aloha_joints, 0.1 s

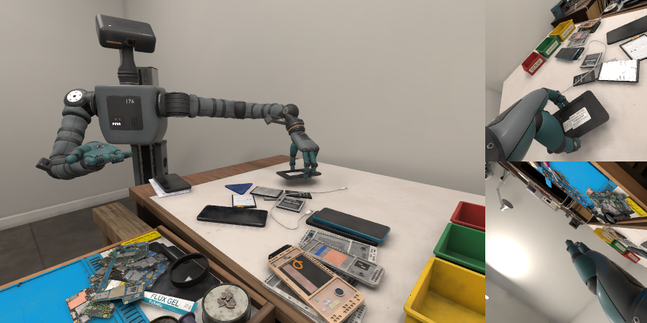R joints 38 1 -53 86 -80 -19 -73, 544 127 232, 41 27 87, 68 55 -49, 28, tips 56 104 74, 27 143 97, 4 150 106, -18 145 98, -40 123 85. L joints 100 119 -97 79 99 -56 -22, 236 635 41, 1 -2 -100, -92 -38 0, 69, tips 15 -5 125, 23 -89 125, 7 -89 125, -10 -43 56, -22 -42 51. Torso joints 591. Camera 1017 419 269, -97 2 -24, 2 100 1
[1.739, 2.081, -1.695, 1.376, 1.728, -0.969, -0.377, 0.72, 0.015, -0.005, 0.125, 0.023, -0.089, 0.125, 0.007, -0.089, 0.125, -0.010, -0.043, 0.056, -0.022, -0.042, 0.051, 0.663, 0.020, -0.918, 1.502, -1.403, -0.335, -1.267, 0.29, 0.056, 0.104, 0.074, 0.027, 0.143, 0.097, 0.004, 0.150, 0.106, -0.018, 0.145, 0.098, -0.040, 0.123, 0.085, 0.591]

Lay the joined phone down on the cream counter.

[1.751, 2.083, -1.753, 1.376, 1.737, -0.919, -0.388, 0.56, 0.016, -0.026, 0.123, 0.023, -0.077, 0.125, 0.006, -0.079, 0.125, -0.010, -0.043, 0.056, -0.021, -0.041, 0.051, 0.663, 0.020, -0.918, 1.502, -1.404, -0.335, -1.267, 0.29, 0.056, 0.104, 0.074, 0.027, 0.143, 0.097, 0.004, 0.154, 0.102, -0.018, 0.144, 0.098, -0.040, 0.122, 0.085, 0.591]
